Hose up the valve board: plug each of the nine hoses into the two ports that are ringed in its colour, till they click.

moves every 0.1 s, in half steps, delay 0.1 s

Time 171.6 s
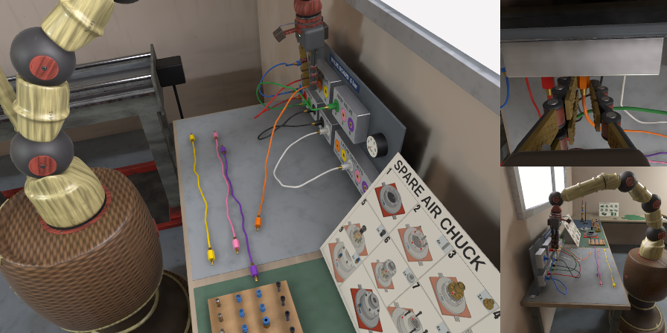C542 R534633488506600508521506402020e435539443

hold
hold
hold
R498490495
R498478495
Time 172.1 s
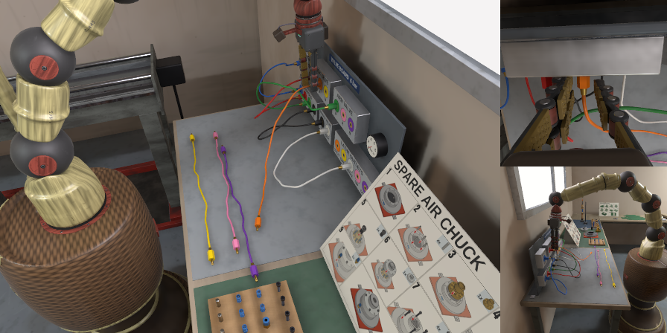C542 R534633488506600508520506402027e435539443

R490466486502504501500
R477458470503508499500
R467458456501516498500
R459468447501528498500
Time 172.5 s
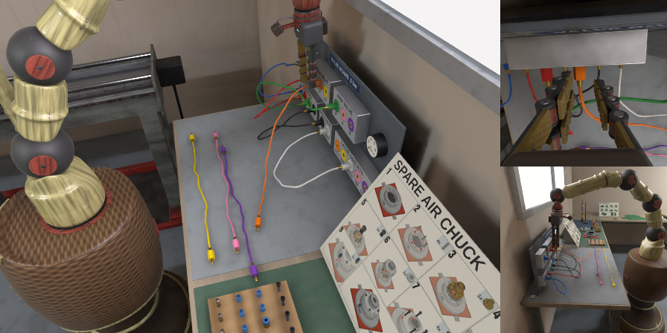C542 R532627485507599508517507402027e431535440

R459480443501536498500
R459488441501538498500
R459488443500538500500
R459492443500538500500
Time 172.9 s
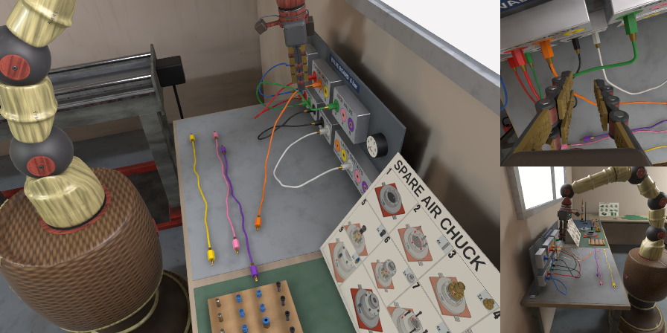C542 R522622472511599507490508401027e417526432

R461494444499538497500
R459498443499536497500
R459502443500536500500
R459504441500538500500
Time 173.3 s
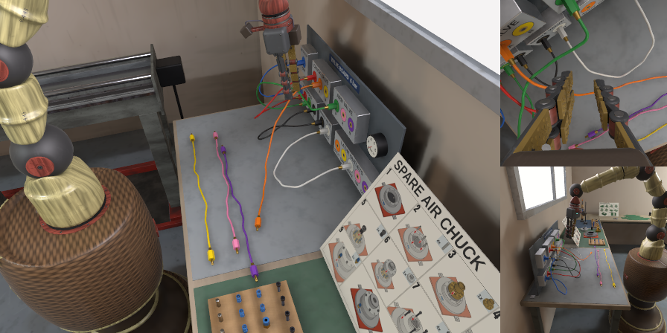C542 R515622462514599503466508406027e409522428

R461506442498538499500
R461508442498536499500
R461510442498536499500
R463514444499538497500
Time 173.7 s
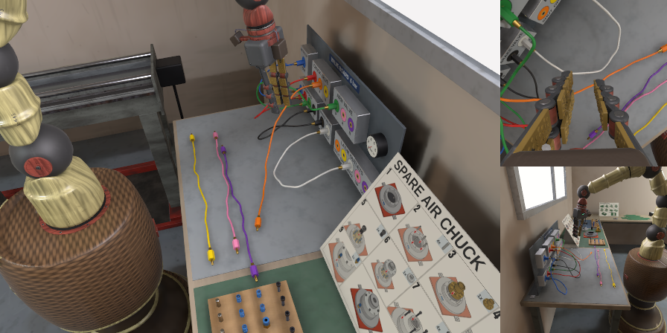C542 R507624449515599499441508420027e400520424

R463518444498538499500
R464522445498538499500
R466526446498538499500
R466530446496536499500
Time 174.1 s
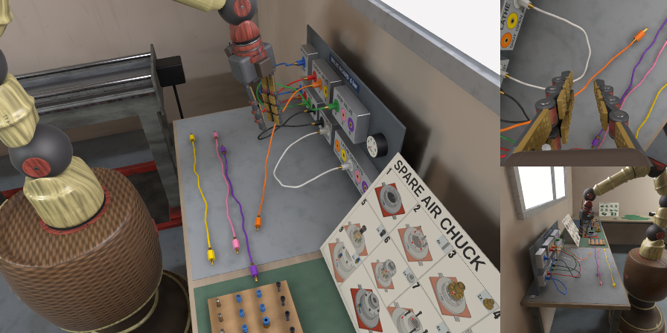C542 R499628437515599494421509440027e394519420

R469532449496536499500
R471536451498538499500
R474542455498538499500
R477546456498538499500
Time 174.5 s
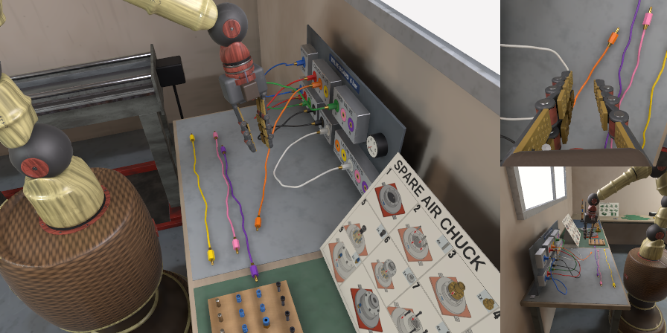C542 R493636426514598488407509464027e391519419

R482550460496536499500
R486554463496536499500
R488560468498536499500
R492568469498536499500
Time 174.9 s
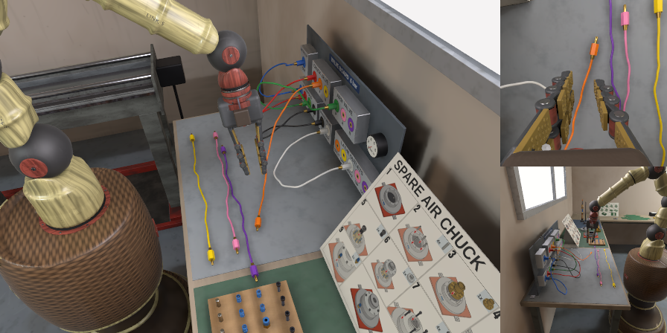C542 R489647417510598483401509491027e395521418

R495576473498528499500
R500580477498514499500
R502570484
R501548490
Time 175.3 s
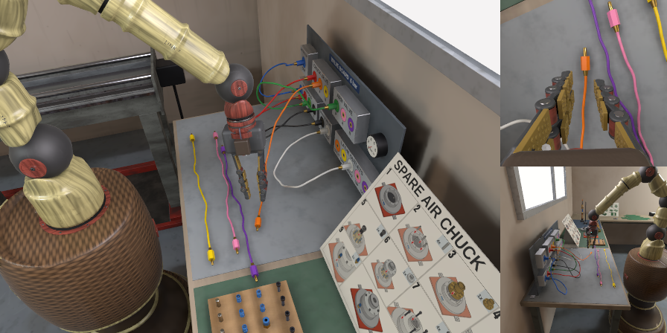C542 R488664411506598480401508511027e406527418

R500524494501500498500
hold
hold
hold
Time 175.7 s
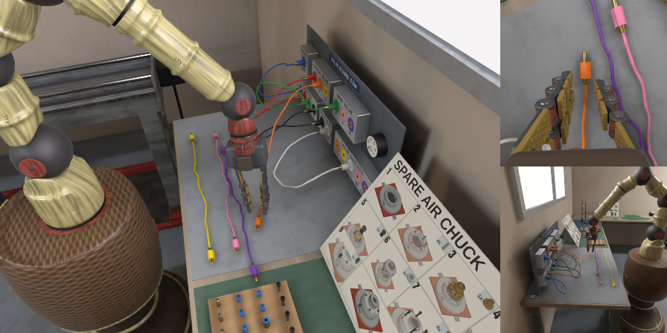C542 R489672409506598480401509512027e410530418

hold
hold
R497498501
hold
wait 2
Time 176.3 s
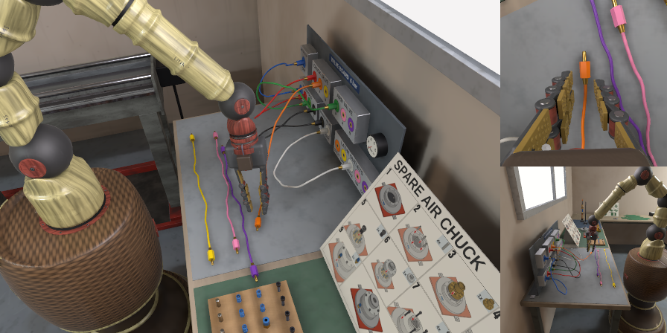C542 R489672410506598480401509511027e410530418

R498508499500500500495
R497520497
R498530495
R501530492
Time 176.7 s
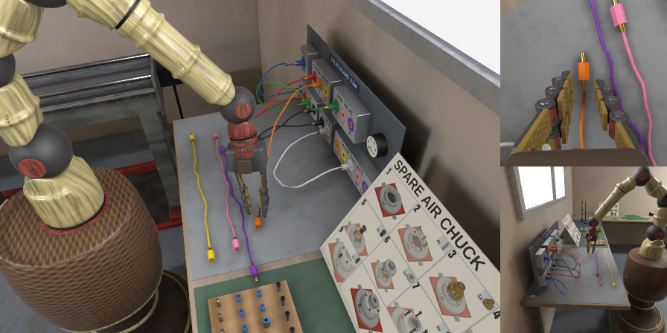C542 R488675409506598480401509512026e411531418

R500524494
R499516496
hold
hold
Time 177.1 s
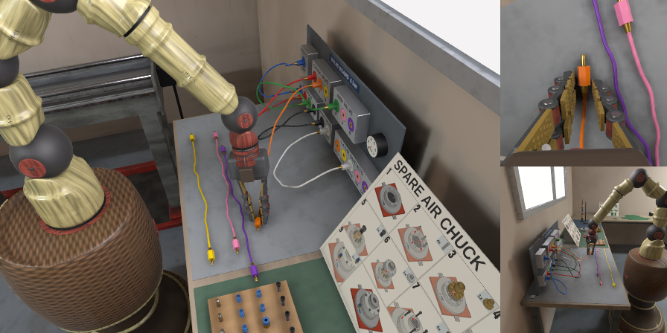C542 R489680408506598480401509511022e415533418

R496500499500500500478
hold
hold
hold
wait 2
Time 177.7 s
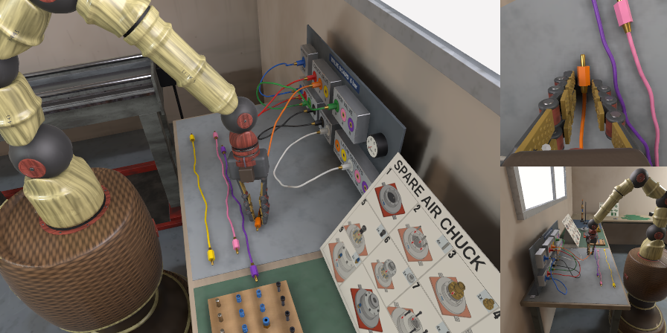C542 R489680408506598480401508512020e415533418

hold
hold
hold
hold
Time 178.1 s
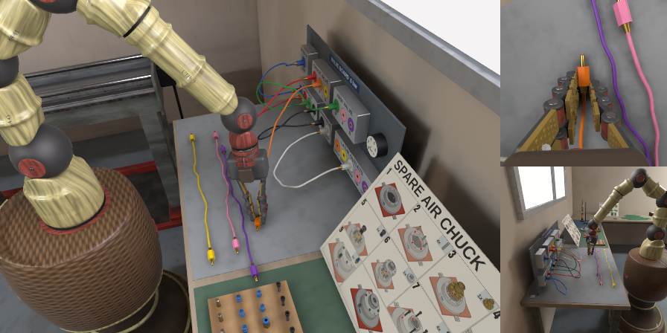C542 R488680408506598480401509511014e415533418

hold
hold
hold
hold
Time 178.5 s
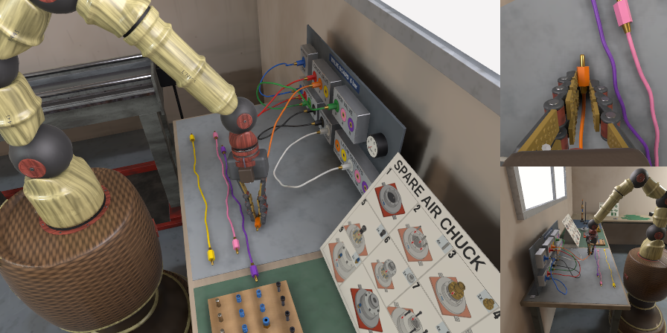C542 R489680408506598480401509511013e415533418

R497486501
R498470506500498500500
R504450514498490499500
R507440522499482497500e466484505
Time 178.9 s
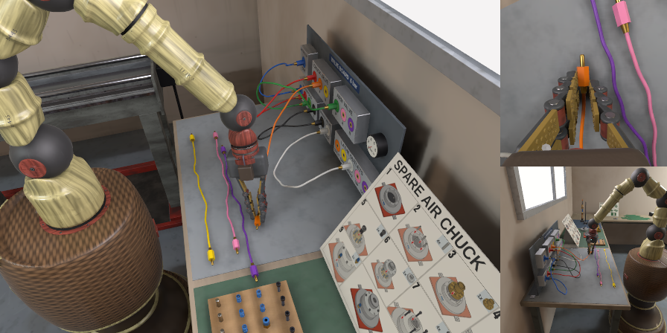C542 R489676409507598480401509510013e411531418

R511444523499474497500e466486505
R513452522501466498500e475486504
R515458522501464498500e482486502
R515464522501464496500e482488502
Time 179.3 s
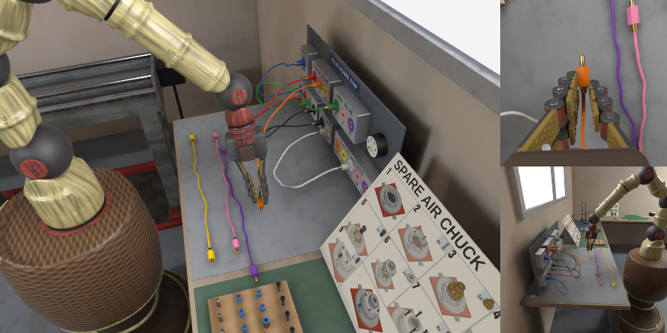C542 R491665414513598482401511488013e404527419

R517466523501462496500e483490500
R519464524501462496500
R522466523499464496500
R522468523501464496500
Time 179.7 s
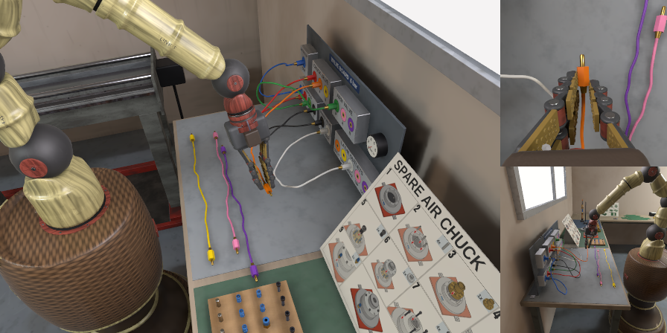C542 R495659419519597486407513465013e401525419

R523472525501462496500
R525472526501462496500
R527474526501464496500
R529478527503464497500
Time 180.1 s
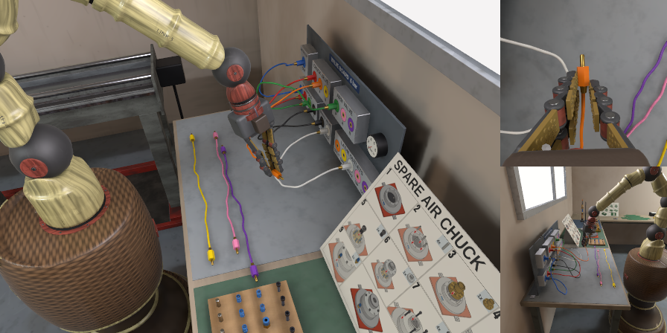C542 R500653425524597493421515440013e399524419

R530482528503464499500
R531486526503462499500
R531490526503462497500
R533494527503462497500
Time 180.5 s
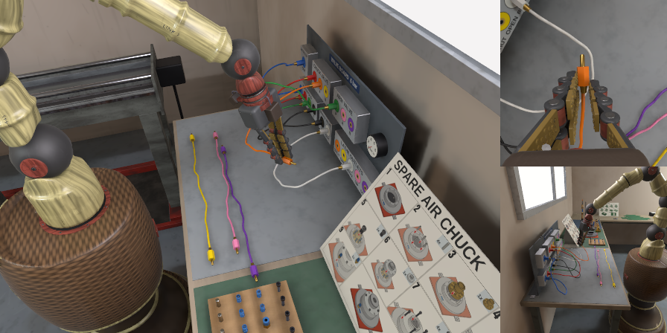C542 R507650431526596502441517421013e402524419

R534496525503464497500
R534500525503464497500
R534504525503462497500
R534508523503462497500
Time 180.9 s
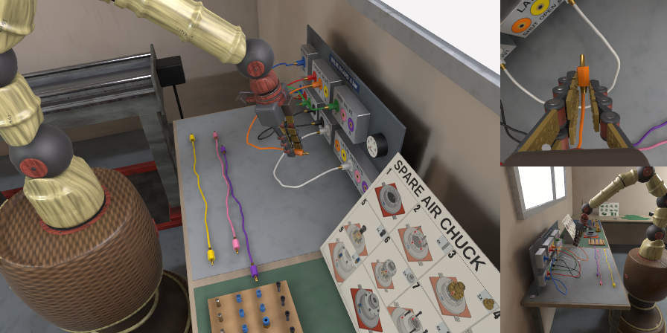C542 R516650437526596512468520407013e411527419

R532512522504462499500
R533514520504462499500
R531516520503464497500
R532520518503464497500
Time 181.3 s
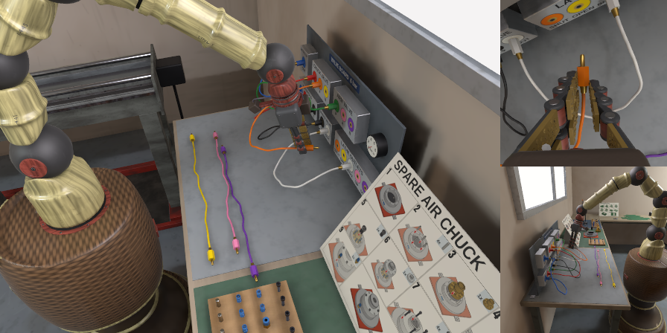C542 R522653442522595521492523403013e418531419

R533526520503466499500
R537530522504472501500
R532526518503484499500
R522518510501494498500
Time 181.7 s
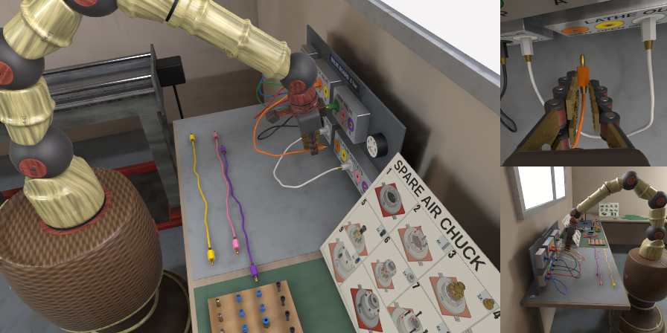C542 R530659447516595528516525405013e430538420

R509506505501498498500
hold
hold
hold
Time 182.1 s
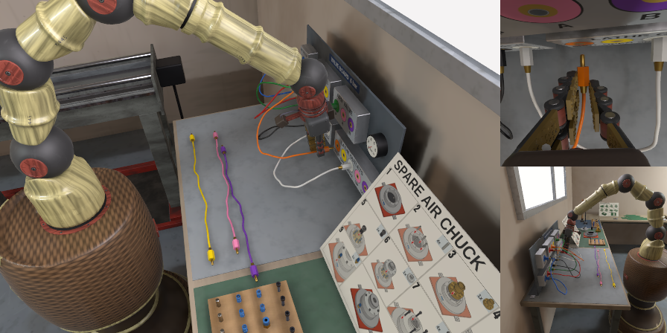C542 R534662448515594529520526405013e434540420

R503496503496500501500
R508494507492500499500
R510494508490500499500
R509494505492500499500
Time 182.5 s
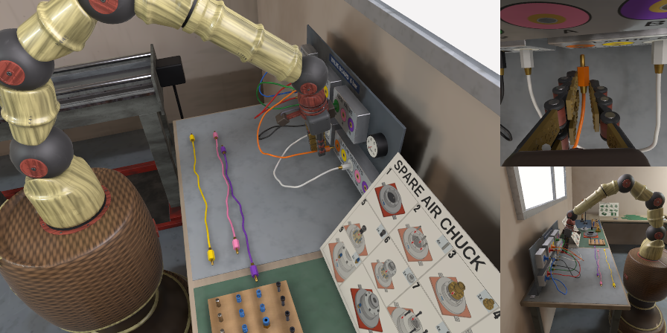C542 R535661449515595526520523405013e434541421

R509494503494500498500
R510496501
R513496500
R515494501501500498500
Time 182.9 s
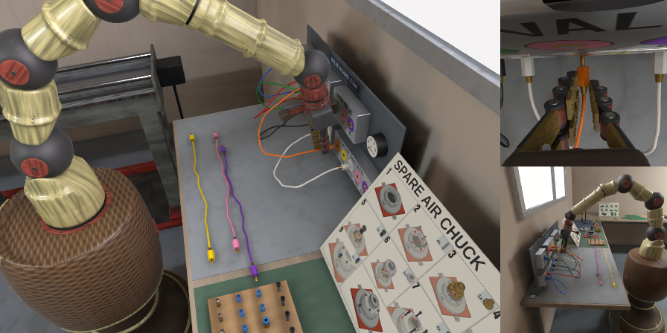C542 R537661450516596522520519404013e436542423

R518492502503502497500
R525490502505502493500
R529488502506502494500
R530486500511502493500
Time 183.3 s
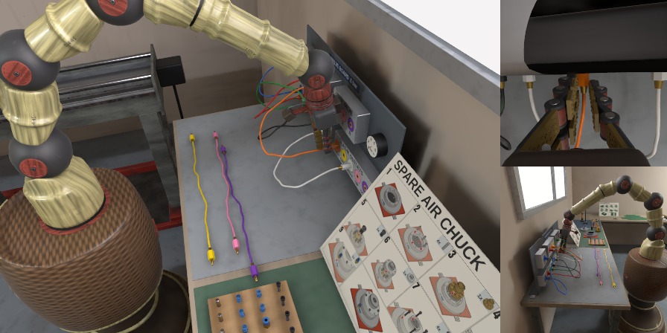C542 R539661450516596524520520404012e438543423

R532486501513502492500
R534486501512502491500
R534486501512504491500
R529486502512504491500
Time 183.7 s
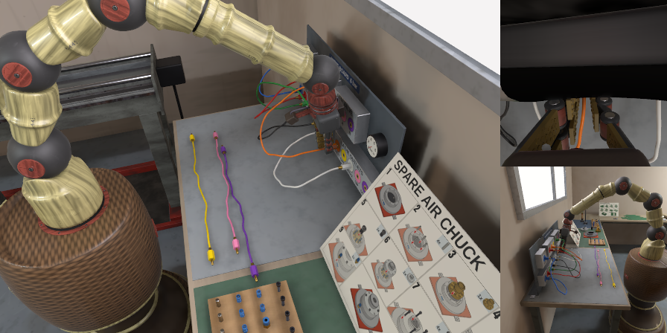C542 R540661450514594531520528406012e440545421

R517492500506502494500
R504496499503500497500
R497500501501500498500
R492502499500500500500
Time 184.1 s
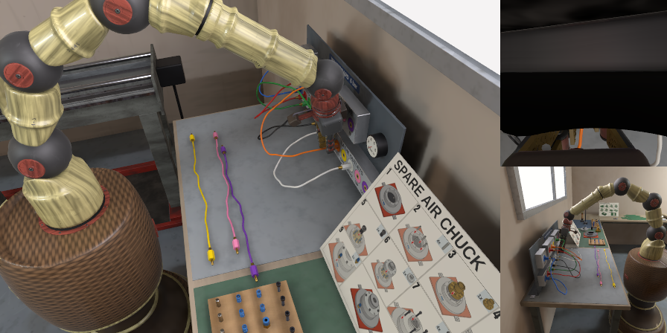C542 R541661450513593535519532407012e440545420

R494502500
R496500501
hold
hold
R496496499500500500500
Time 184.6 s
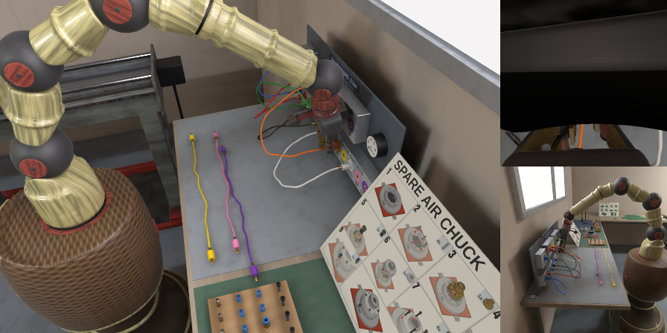C542 R541661450514593535519532407012e440545420

hold
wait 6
R496496499500500500514
hold
hold
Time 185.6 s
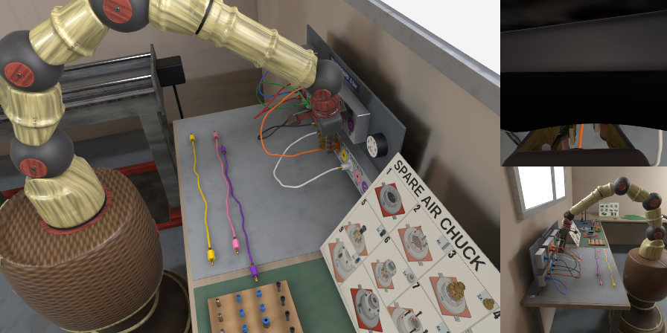C542 R541661450514593535519532407012e439544419

hold
hold
hold
hold
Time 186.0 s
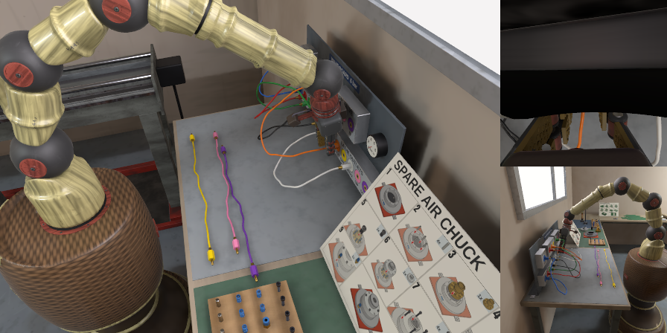C542 R540661450513593535519532407026e439544419

hold
R496494501
R489488496
R477480488
R459468473500508500500
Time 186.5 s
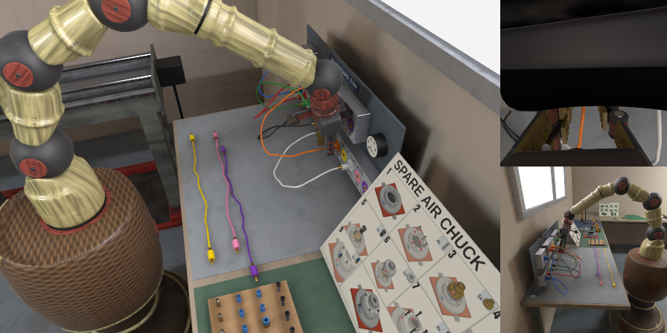C542 R539660449513593535519532407026e437542419

R446458460498518499500
R445462453496526501500
R450474450494534500500
R453488447493538502500
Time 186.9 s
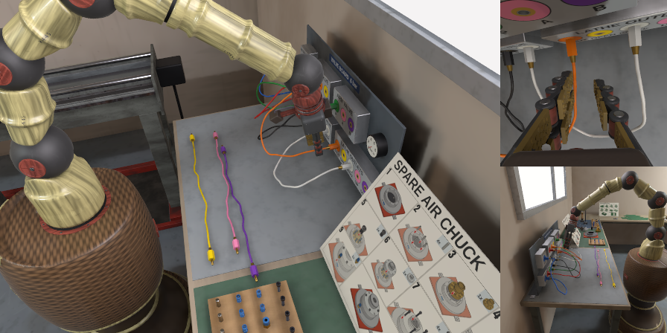C542 R529653440519593531505531405026e423533416

R453492447495538502500
R454492445495536502500
R452494443493536502500
R453500441493536502500
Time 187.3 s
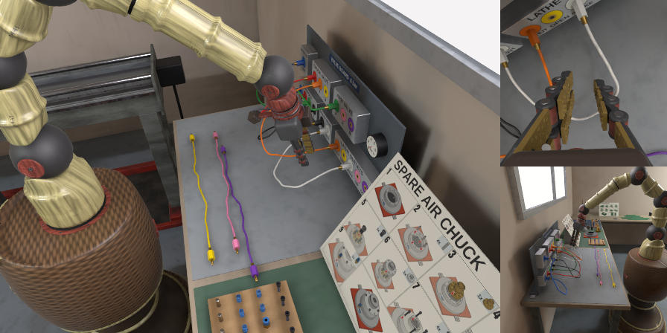C542 R520652430525594522481527406026e415529415

R455504442494538504500
R457504442494538504500
R457506442494538504500
R457508442494536504500
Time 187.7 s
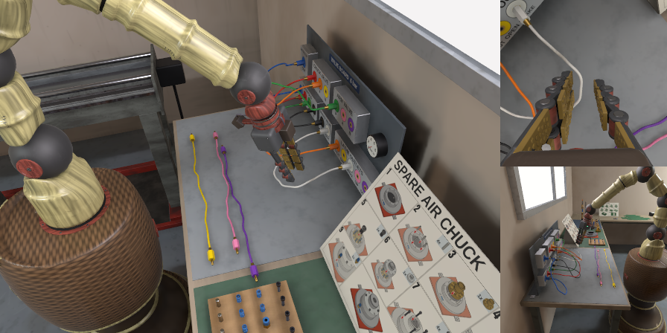C542 R511653417528595511455523414026e406525413

R455510442494536504500
R458512440494538504500
R458514440496538505500
R459514441496538505500
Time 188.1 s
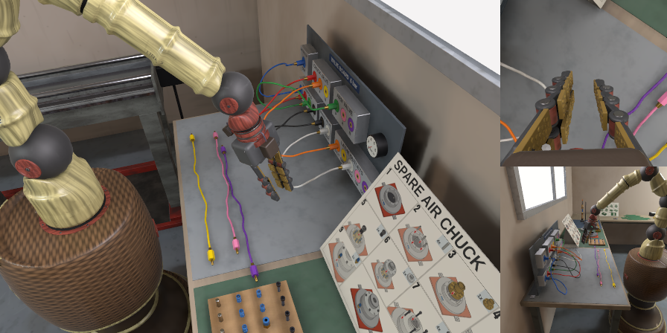C542 R501656402526596498429518432026e400523411

R459516441495538507500
R459518441495538507500
R459522441496536505500
R461524442496536505500
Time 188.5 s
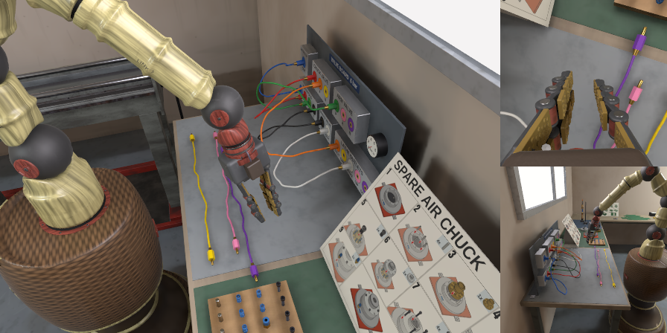C542 R493659391522597491414514451026e400524410

R463526442497536508500
R465532443498532506500
R470536447499526504500
R480532465499514504500
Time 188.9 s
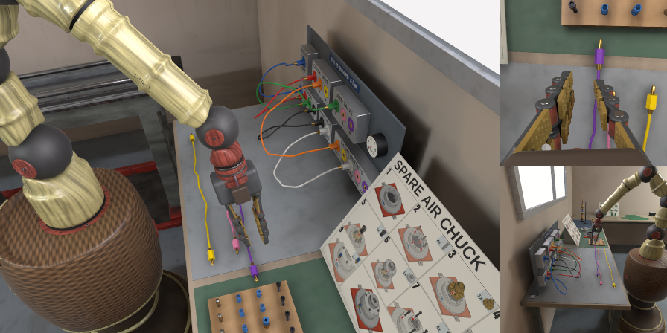C542 R485667377514598484403510477026e403526406

R492524482497504501500
R498512495
hold
hold
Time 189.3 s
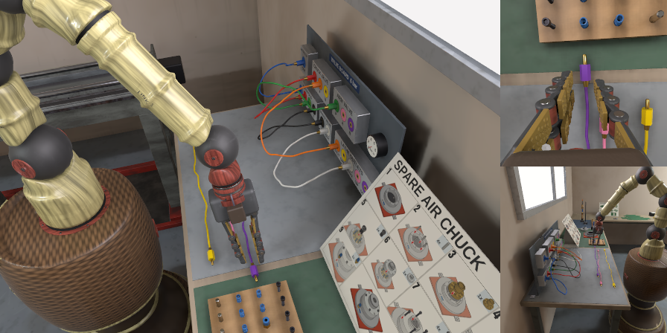C542 R484672373512598483402509481026e405528405

hold
R497500501500500500495
R497510503
R494520504
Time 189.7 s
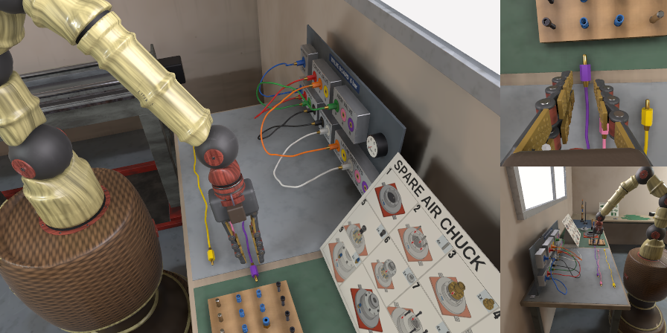C542 R484672373512598483402509481026e406528405

R497530501
R501532496500500500500
R501524496
R501514498
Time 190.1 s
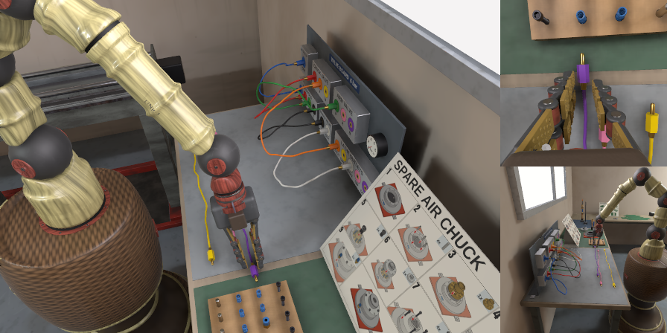C542 R484679373512598483402508481021e410532403

R498504499
R498502499500500500478
hold
R500502500
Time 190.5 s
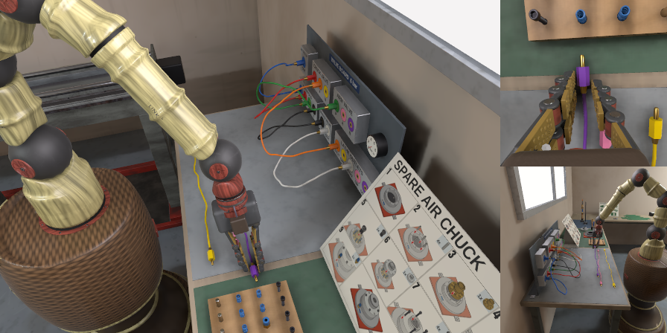C542 R484680373511598483402508481016e411532403

hold
hold
hold
hold
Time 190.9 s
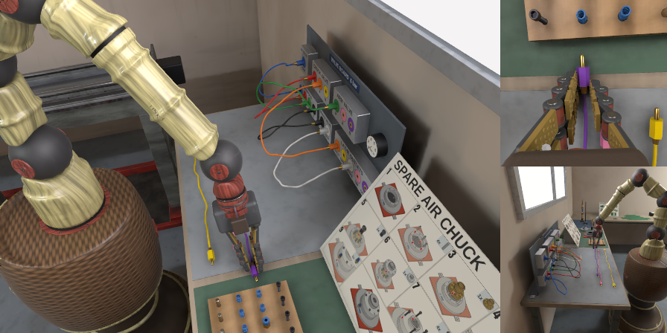C542 R484680373512598483402508481015e411532403

hold
hold
hold
R495488502
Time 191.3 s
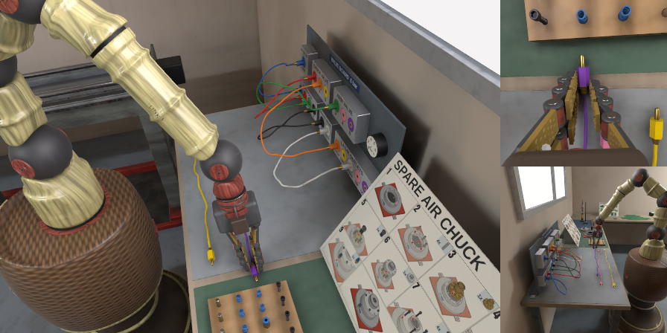C542 R484680373512598483402508481014e411532403

R495472507
R501450515500492500500
R509434522500484500500
R518434526499474502500
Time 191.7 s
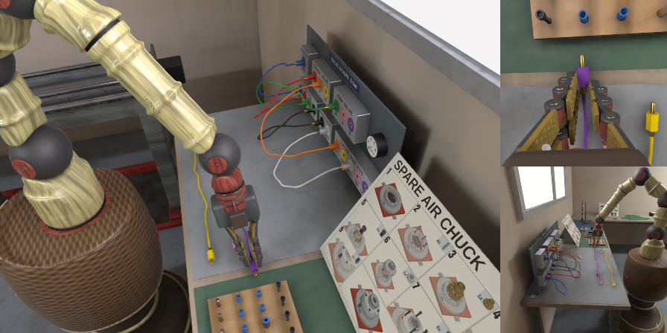C542 R484675374512598483403508478013e408529404

R524442528499466504500
R529450527499464502500
R530452528499464502500
R530456528499464502500
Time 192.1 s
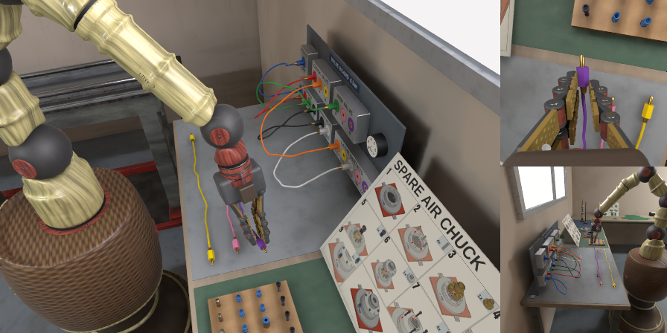C542 R489663380515598485410507457013e403525407

R535458527499464502500
R539460529499462502500
R541462529500462500500
R542468530498464499500
